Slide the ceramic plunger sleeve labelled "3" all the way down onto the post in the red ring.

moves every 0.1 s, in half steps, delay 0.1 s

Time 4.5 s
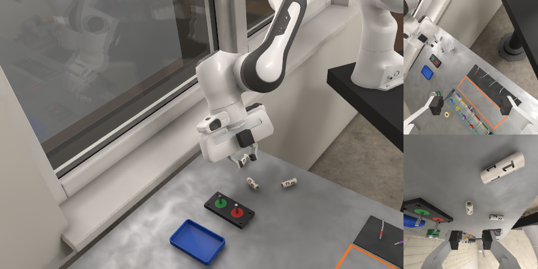C539 R509675432526586457586500551033e579582525 L598614371471579553594535499080e715547402

hold
hold
R503514495
R506528489
R508540488
R504542489
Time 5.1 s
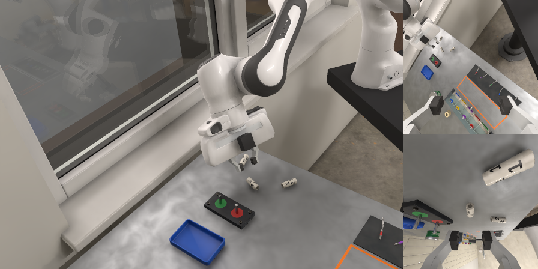C539 R510678430526586457586500551033e578584524 L598614371471579553594535499080e715547402

R503542492
R502536493
R502522496
R501514499
R501504499
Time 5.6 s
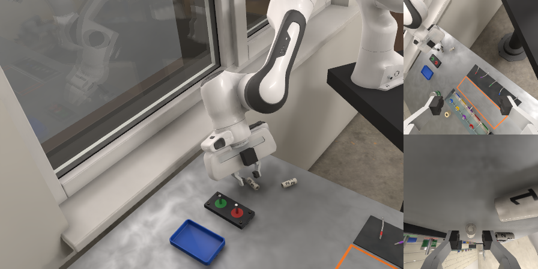C539 R511688428526586457586500551033e576590522 L598614371471579553594535499080e715547402

hold
hold
R500500500500500500467
hold
hold
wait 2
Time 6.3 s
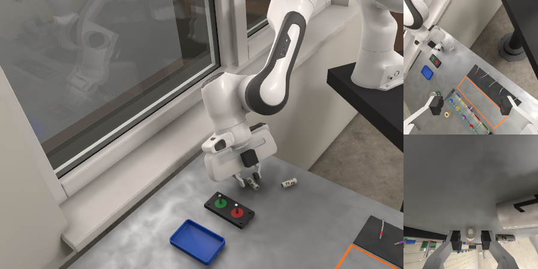C539 R511689428525586457586500551019e576590521 L598614371471579553594535499080e715547402

hold
R500498500
R500486500
R500472500
R500460500
R500458500
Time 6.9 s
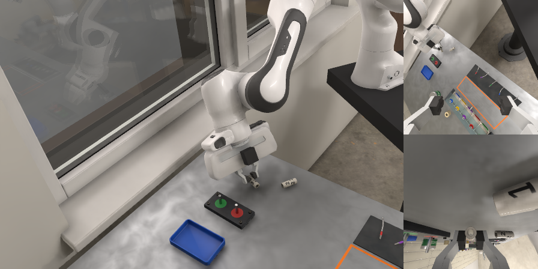C539 R511686428525586456586500551014e577588522 L598614371471579553594535499080e715547402

R500472500
hold
hold
hold
R497490497504496507500
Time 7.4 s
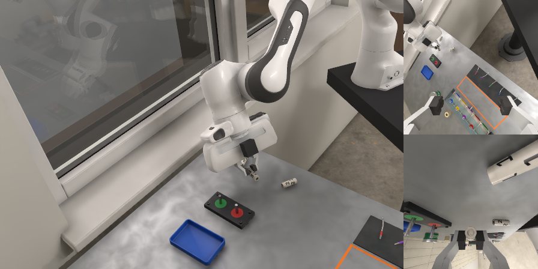C539 R511680428525586457586500551014e578585523 L598614371471579553594535499080e715547402

R496482496509492516500
R496474493513488523500
R495474491515484526500
R495476488517484528500
R495476486517484528500
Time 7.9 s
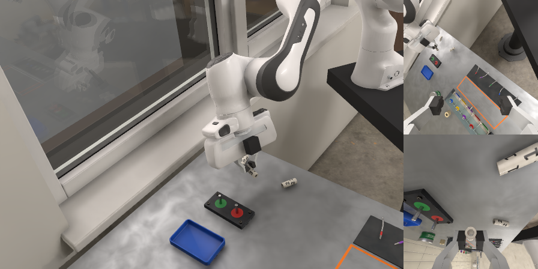C539 R510675427515593466580508559014e582582520 L598614371471579553594535499080e715547402

R494480484517484531500
R491482484517484531500
R493484483515484529500
R491484481515484529500
R493488480515484529500
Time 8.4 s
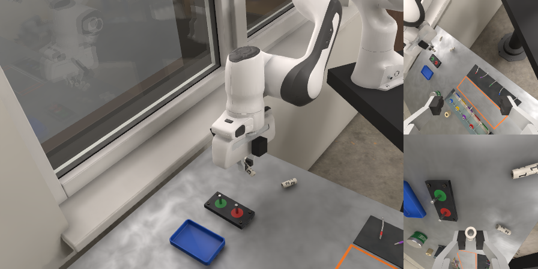C539 R508669423493598481566519572014e588581514 L598614371471579553594535499080e715547402

R493490480518482529500
R493494480518482529500
R491496478515484529500
R493498480515484529500
R491496478515484529500
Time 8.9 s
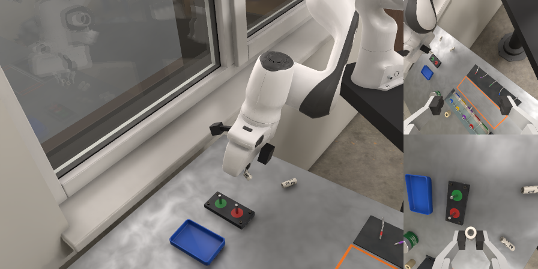C539 R506667417469595493548522585014e594584508 L598614371471579553594535499080e715547402

R491500478515484529500
R491502478515484529500
R491504478515484529500
R491504478515484529500
R493506480515482529500
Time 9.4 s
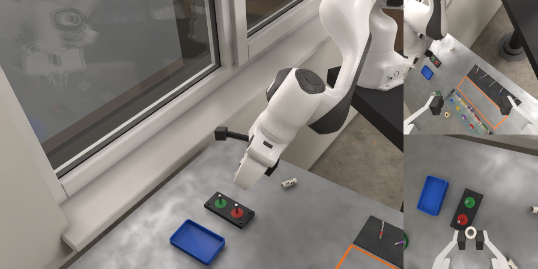C539 R503666411445584500528519594014e599589501 L598614371471579553594535499080e715547402

R493506480515482529500
R493508480514484531500
R493508480514484531500
R493510483515484529500
R494510484515484529500
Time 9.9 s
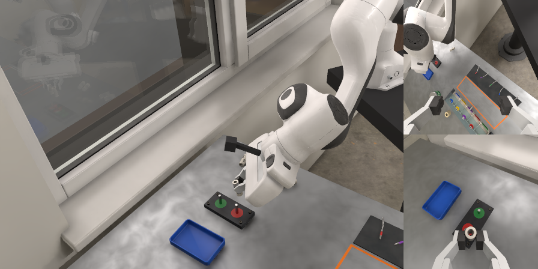C539 R501668406424565500508510599014e604597495 L598614371471579553594535499080e715547402

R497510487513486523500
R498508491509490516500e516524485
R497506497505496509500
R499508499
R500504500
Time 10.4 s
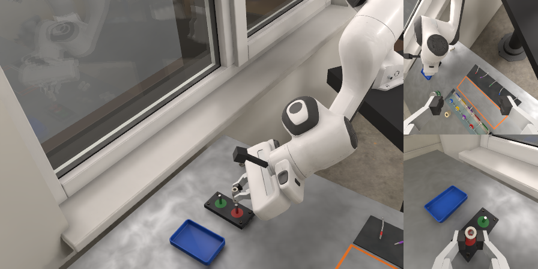C539 R500670403414551497496499600014e608604492 L598614371471579553594535499080e715547402

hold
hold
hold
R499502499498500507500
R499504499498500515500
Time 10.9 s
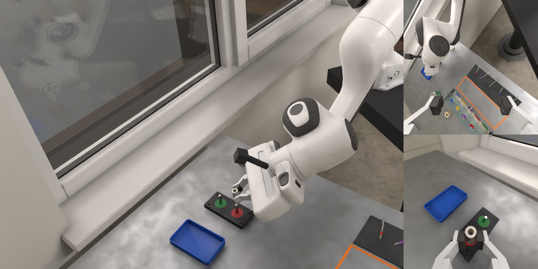C539 R500671403413550497497500600014e608604491 L598614371471579553594535499080e715547402

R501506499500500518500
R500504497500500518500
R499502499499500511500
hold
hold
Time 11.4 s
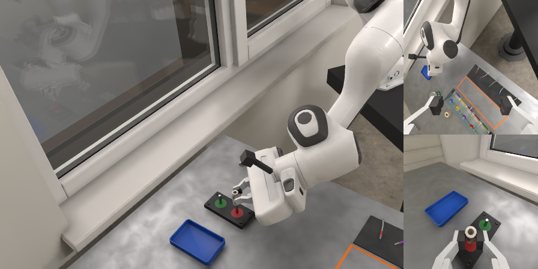C539 R499672402408538497497500600014e611609489 L598614371471579553594535499080e715547402

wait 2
R500502500
R501506499
R500508500
R500508500
R500510500
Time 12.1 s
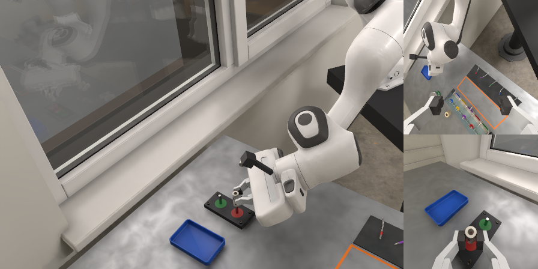C539 R500673402408538497497500600014e611609489 L598614371471579553594535499080e715547402

R500518500
R500524500
R500526500
R500522500
R500518500
